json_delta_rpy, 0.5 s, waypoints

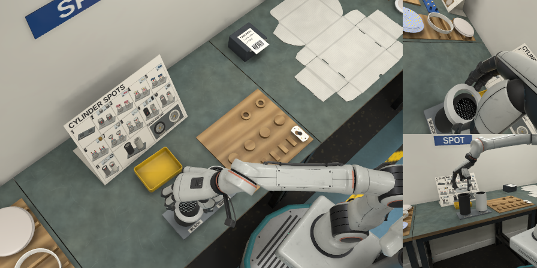R 477 345 218, 0 1 -100, 85 53 1, 83, tips 21 13 177, 34 117 178, 9 117 178, -14 60 80, -31 60 72. Base. Camera 214 678 1566, 26 -36 -89, -76 -65 4

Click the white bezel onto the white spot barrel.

{"arm": {"position": {"x": 7.9, "y": -118.1, "z": -8.7}, "rotation": {"roll": -0.7, "pitch": 0.3, "yaw": -7.6}, "grip": 0.50, "thumb": {"thumb_x": 2.0, "thumb_y": 27.8, "thumb_z": -2.8}, "index": {"index_x": -1.2, "index_y": -15.2, "index_z": -1.0}, "middle": {"middle_x": 0.2, "middle_y": -14.1, "middle_z": -2.1}, "ring": {"ring_x": -0.3, "ring_y": 0.3, "ring_z": -0.2}, "little": {"little_x": 0.6, "little_y": 0.0, "little_z": -0.2}}, "base": {"forward": -0.1, "left": -0.6, "turn_left": 0.0}}
